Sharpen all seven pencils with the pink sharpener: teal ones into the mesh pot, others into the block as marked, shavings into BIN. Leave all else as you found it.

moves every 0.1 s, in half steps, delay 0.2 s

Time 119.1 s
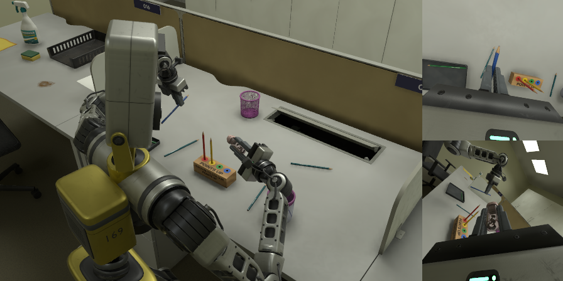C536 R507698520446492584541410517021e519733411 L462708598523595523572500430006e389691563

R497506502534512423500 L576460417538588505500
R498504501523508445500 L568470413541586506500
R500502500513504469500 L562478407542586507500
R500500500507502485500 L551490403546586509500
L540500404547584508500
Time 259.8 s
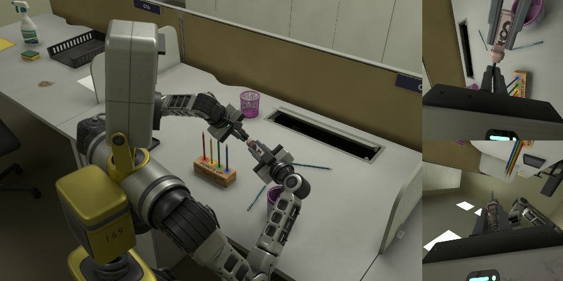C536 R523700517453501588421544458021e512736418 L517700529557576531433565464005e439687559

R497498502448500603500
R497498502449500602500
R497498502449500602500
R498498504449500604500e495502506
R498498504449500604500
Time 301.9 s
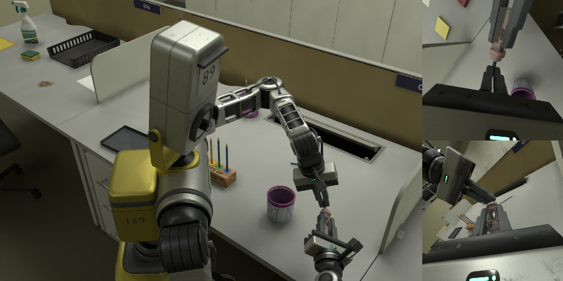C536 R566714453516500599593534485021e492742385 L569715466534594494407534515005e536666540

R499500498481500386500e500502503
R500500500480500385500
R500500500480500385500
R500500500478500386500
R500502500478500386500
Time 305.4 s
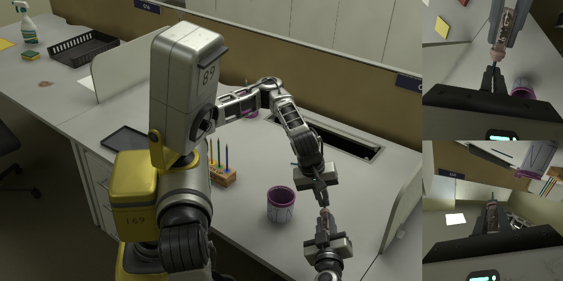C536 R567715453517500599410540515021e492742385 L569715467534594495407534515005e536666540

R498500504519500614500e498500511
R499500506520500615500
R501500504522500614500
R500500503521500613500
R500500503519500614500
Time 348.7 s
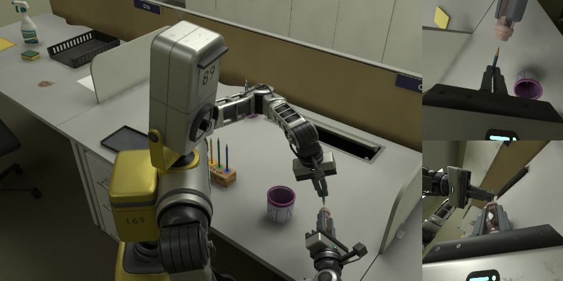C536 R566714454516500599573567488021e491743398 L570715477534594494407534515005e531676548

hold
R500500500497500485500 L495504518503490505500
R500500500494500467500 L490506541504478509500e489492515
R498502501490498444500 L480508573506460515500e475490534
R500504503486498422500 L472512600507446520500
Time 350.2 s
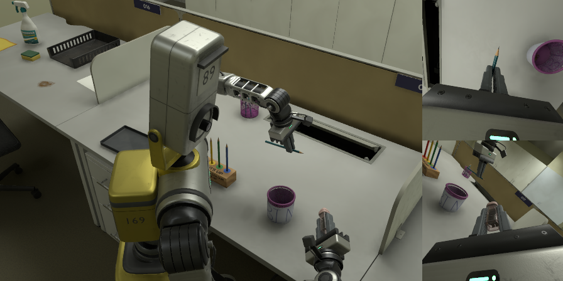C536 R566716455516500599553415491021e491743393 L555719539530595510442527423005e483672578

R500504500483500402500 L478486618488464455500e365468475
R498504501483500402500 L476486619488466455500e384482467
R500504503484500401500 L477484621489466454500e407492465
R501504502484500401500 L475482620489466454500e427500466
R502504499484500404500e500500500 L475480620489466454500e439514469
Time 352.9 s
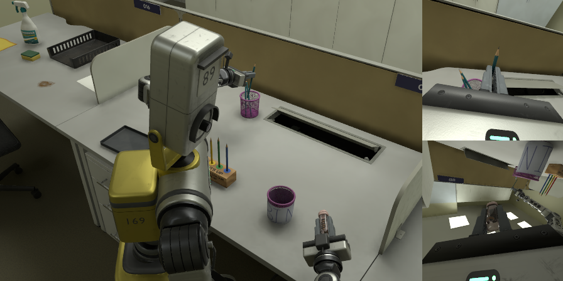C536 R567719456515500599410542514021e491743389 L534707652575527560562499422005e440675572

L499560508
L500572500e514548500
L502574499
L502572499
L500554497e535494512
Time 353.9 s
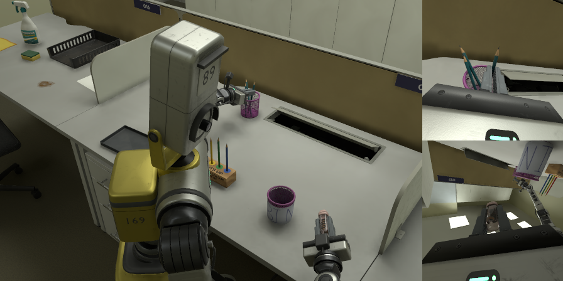C536 R567719456515500599410542514021e491743389 L535733658576525560562500422005e459676578

L500506500500500500513
hold
hold
hold
hold
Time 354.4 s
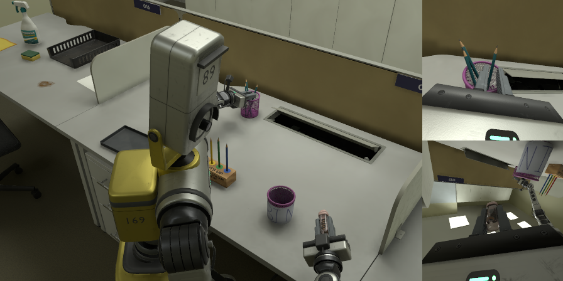C536 R567719456515500599410542514021e491743389 L535736658576525560562500422018e465674579

R503500505505498514500 L491496491
R505498511509494530500 L480488482e452496497
R508494519518490553500 L467478474e435484492
R513494525523486574500 L463472468500500503500e424482485
R512494528524482586500 L473474465496502512500
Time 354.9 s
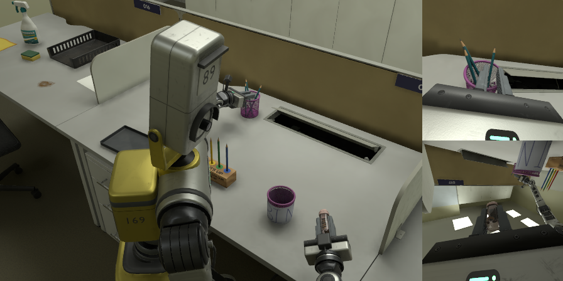C536 R567719457513498599406531513021e492743390 L533734656576525561563500422018e459674578

R513494530520482591500 L492478461490506524500
R516496530518480595500e512496511 L507482451485512538500e466460487
R516496530516480596500e524492527 L514480436481518550500e487440492
R518494529512478594500 L523478418479524557500e498446494
R518496529511478595500 L529478402474528557528
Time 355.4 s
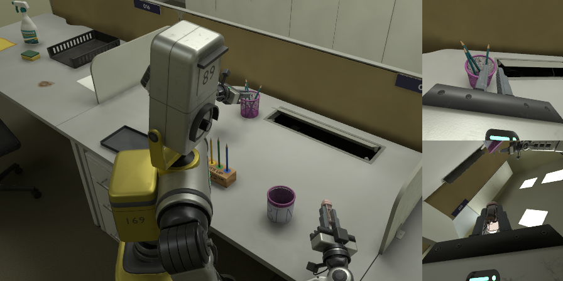C536 R571717465504485599413451496021e499741396 L528728646572542555559505419018e443667573

R517498527509478596500 L532476389475534552500
R515496528506480596500 L536478384479542547500
R516496530503480595500 L541482381480546538500
R518498529505482597500 L543486380485548530500
R518498529503484598500 L545488380489548522500
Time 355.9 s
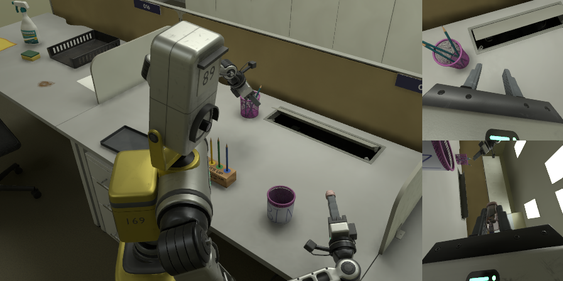C536 R575716473501478598489403479021e505738402 L535722618551583523527510404046e446658573

R518498529502484597500 L545490380493550517500e542526515
R520500528502486597500 L545494383496552512500e546532514
R518500526502488594500 L547494386500554507500
R516500523502492577500 L547496386505554504500
R512500516500496556500 L546498387510554503500
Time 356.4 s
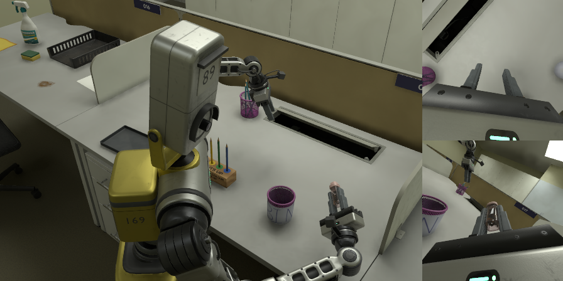C536 R580716481506479598574435482021e509736405 L548718585535593495478503402046e457663577

R506500508500498532500 L547500389513554501500
R502500503501498512500 L548500391516554498500
L549498392520552498500
L549498392523552498500
R499500498500500500500 L549498392525552497500
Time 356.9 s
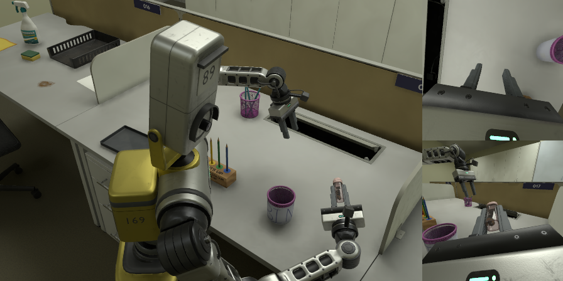C536 R583716485510482598595474486021e511735406 L561718554528595488432511427046e476671579

L549500392528552498500
L550498394532550497500e614516447
L548496395533548499500
L546492399534544500500
L543492404533540501500
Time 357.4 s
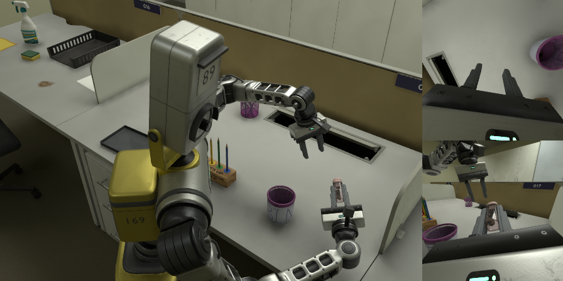C536 R583716485510482598595474486021e511735406 L575718524526596500407526474046e506680569

L533496418526532502500
L520500437516520501500
L506504449507510500500
L499506454
L496508456
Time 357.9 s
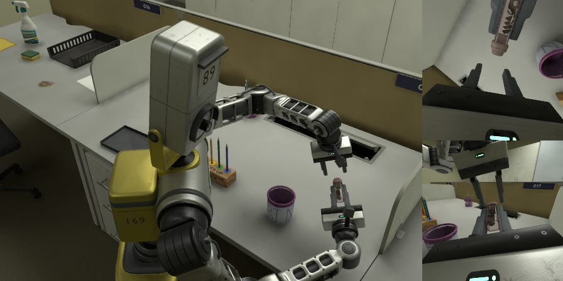C536 R583716485510482598595474486021e511735406 L585716501528595517404526513046e530679549

L495510462
L497508475
L499502488
L499500496
hold
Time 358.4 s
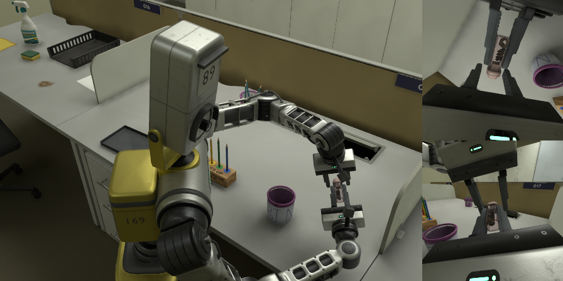C536 R583716485510482598595474486021e511735406 L585718490528594517405526515046e534680542

hold
hold
L500500500500500500491
hold
L500500500501500502491
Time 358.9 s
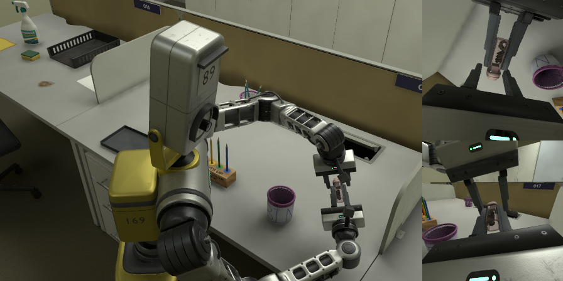C536 R583716485510482598595474486021e511735406 L585718489528594517405526514046e535680542

hold
L500500500500500500491
hold
hold
hold
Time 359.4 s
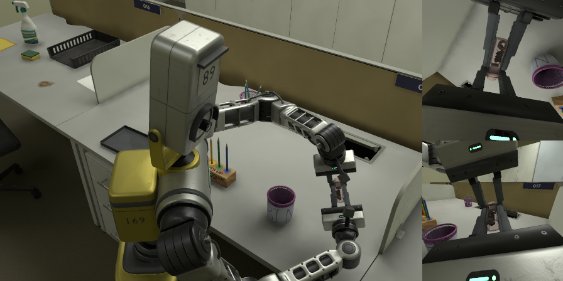C536 R583716485510482598595474486021e511735406 L584718489528594518404525515026e535680542

R499500498 L502500499500500500491
R498502494
R498504484
R496506473
R495508462 L503498508
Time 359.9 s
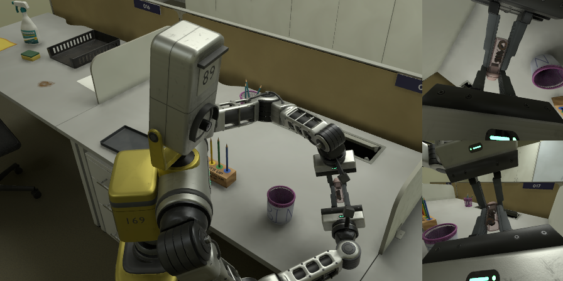C536 R583716484510482598595474485021e510735406 L584718489527595518404525515026e535680541

R496510456
R497506465
R498506472
R498504480
R499502488
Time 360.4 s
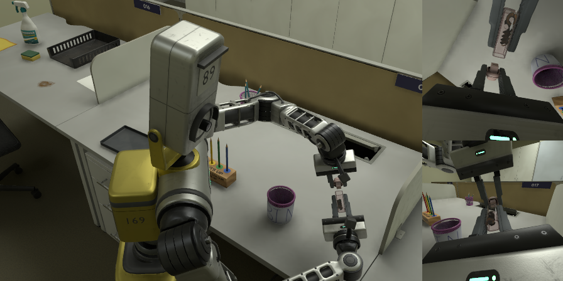C536 R582718476510482598595474486021e508737401 L585718489528594518404525515026e535680542

R499502496
hold
hold
hold
R482502503498492504500 L513500501486494500500
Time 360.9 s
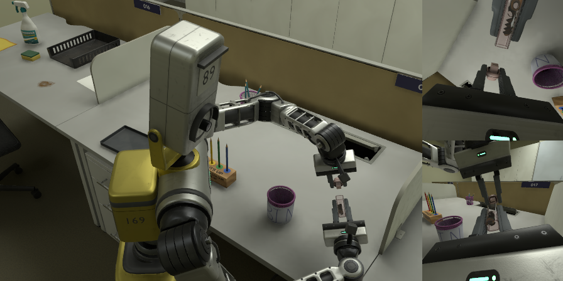C536 R582718473510482598595474486021e508737399 L585718489528594518404525515026e535680542

R457504505496480508500 L527502503471486501500
R421508509494464512500 L541502506458478503500
R390512511492448516500 L551500503451476503500
R373512511489440520500 L538498502461482500500
R370512510488440521500 L520500503480490499500
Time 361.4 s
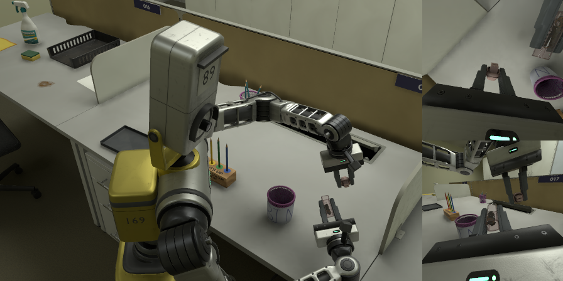C536 R569720474491486599598481506021e507738397 L592718490525597497403525496026e533682544

R385510507490446517500 L507500500
R410508504492458513500
R448504502494474509500 L500500500500500500500
R478502501498488504500
hold
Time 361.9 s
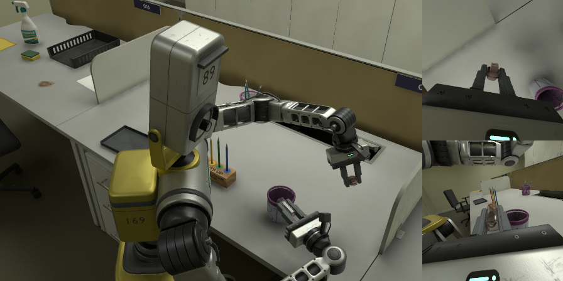C536 R539722476449490585586498552021e506738394 L596718490526596486404524486026e531684546

hold
hold
hold
hold
R505504511499506498500
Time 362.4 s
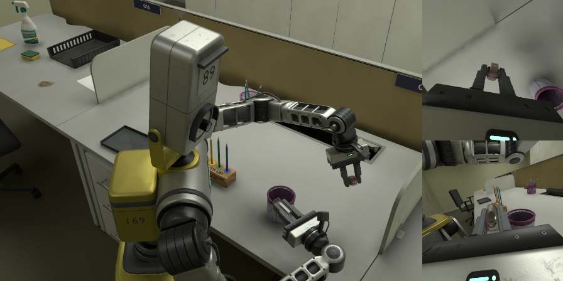C536 R538723476446490584584499554021e506738394 L596718490526595485404524486026e531684546

R510510525496514498500
R519518545493526497500
R528526561488536496500
R529528563475536493500
R525526553462532488500
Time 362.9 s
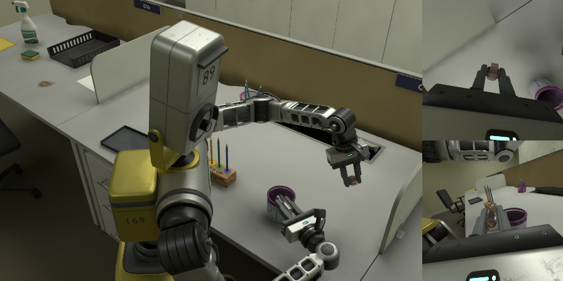C536 R541726483459494591591500542021e504739396 L596718490526596485404524486026e531684546

R517520535452522485500
R507516517448510485500e541482496
R501512509445502487500
R499510506443500489500
R500512503443500489500
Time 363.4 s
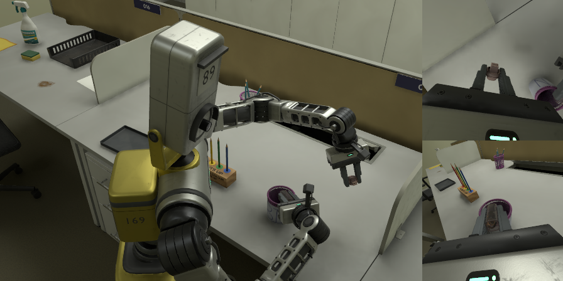C536 R546732494479536591597499523021e507738397 L596718490526596485404524486026e531684546

R501512504445502487500
R499510506449500490500
R500510503454500491500
R500506503468500493500
R500502503483500497500
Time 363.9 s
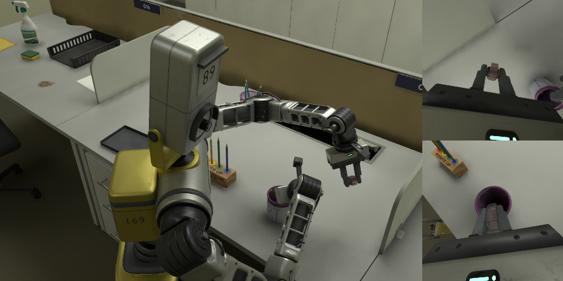C536 R545735495486578561597500523021e523727404 L596718490526596485404524486026e531684546

R498502501494500499500
hold
hold
hold
hold
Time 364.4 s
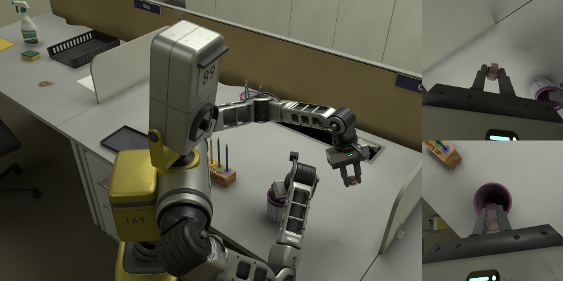C536 R545735496489585551598500522021e527722409 L596718490526596485404524486026e531684546

R500486497
R502472496
R503454493
R506446488504500499500
R526458482524502496500
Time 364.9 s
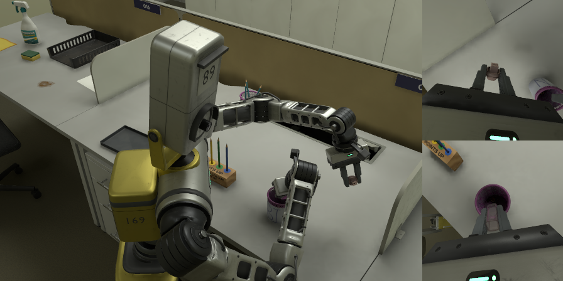C536 R546731495489585551598500522021e528721409 L596718490526596485404524486026e531684546

R549476475547506494500 L497500500502500499500
R572484464570508492500 L489500498512506499500
R589486452587510488500 L474500498526512499500
R594488446592512484500 L458500495542520497500
R593488444589514484500 L448500495550526499500
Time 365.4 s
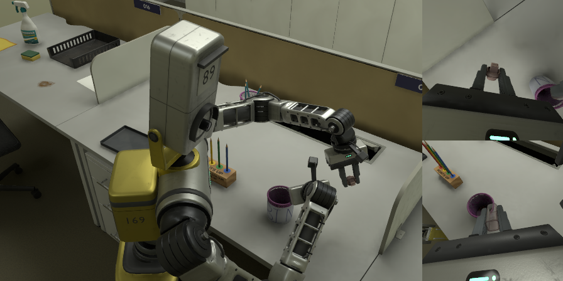C536 R558722488495557582598487515021e524727399 L594718490526596491404525491026e531684546

R585488447578514486500 L462498498539520500500
R569490456565512488500 L482498498520508501500
R542490483541508493500 L493500500507502500500
R521492509520504498500
R509492523 L500500500
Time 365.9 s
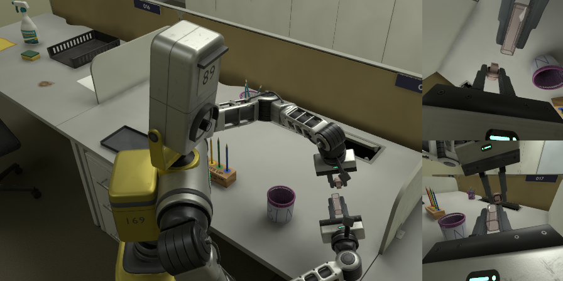C536 R581719474509488599596474488021e509737396 L585718489528595517404525514026e535680542

R503494525502500499500
R500496514
R499498506
hold
hold
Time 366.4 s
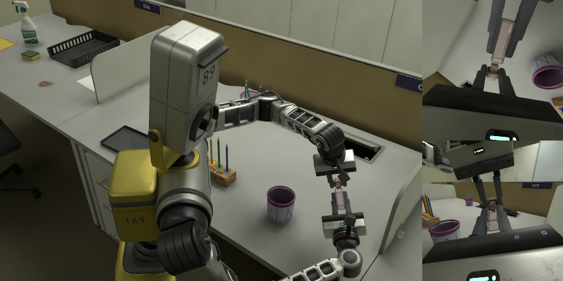C536 R582717479510482598595474486021e510736402 L585718489528594517404526514026e535679542

hold
R500500500
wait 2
R501498502502498499500
R503498505504498499500
R504498509504498499500
R502498510
R502498510
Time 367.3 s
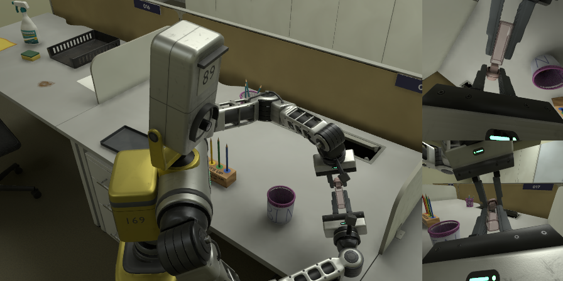C536 R583717480508480598596474487021e510735403 L585718489528594517404526514026e535679542

R502498510
R501496512
R501498512
R501498512
R501498509
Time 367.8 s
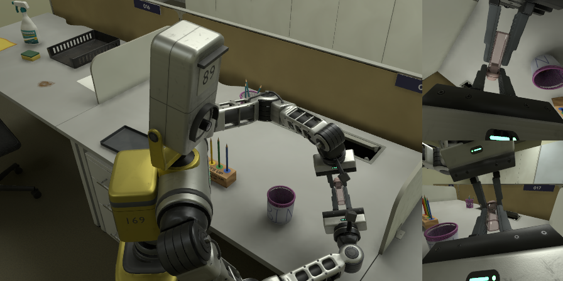C536 R583716483508479598595473487021e511735405 L585718489528594517404526514026e535679542

R499500506
R500500503
hold
hold
R502498506
R501496512
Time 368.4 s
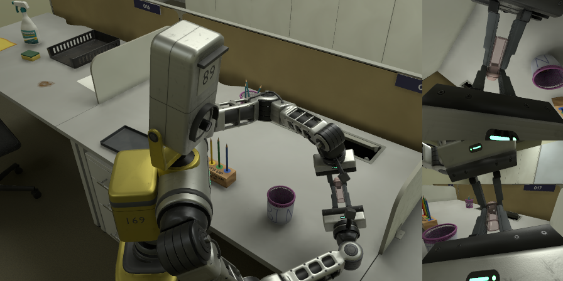C536 R583716485508480598595473487021e512734406 L585718489528594518404526514026e535679542

R501496522
R502492530 L498500494498502501500
R502492530 L498502490
R500492527 L496502483
hold
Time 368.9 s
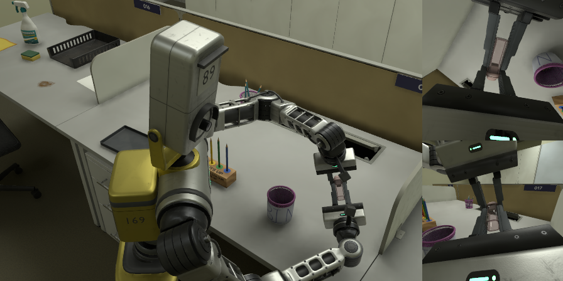C536 R584715487508480598596474487021e513733407 L585718492528594520404526513026e535679542

R499492523
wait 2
R498496514
R496498505
R495500493
R497502485
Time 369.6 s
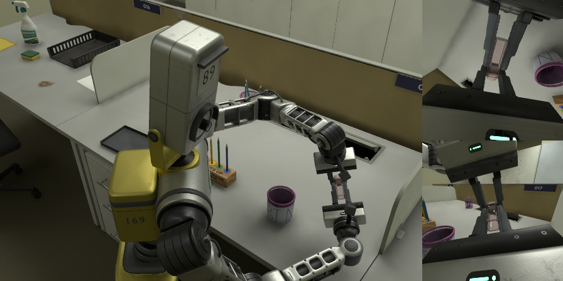C536 R584715487508480598596474487021e513733407 L585718492528594520404526513026e534679543

R498502487
R499502491
hold
hold
R500500500
